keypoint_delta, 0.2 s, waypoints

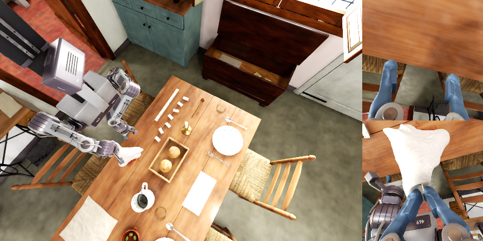R -409 838 137, -20 97 13, -53 0 -85, 1. L -427 1052 290, 0 100 0, -52 0 -85, 72. Base. Camera 1927, -4 94 34, 100 5 0

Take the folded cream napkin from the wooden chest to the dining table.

R500500501498501495503500502 L500500500 B497373499
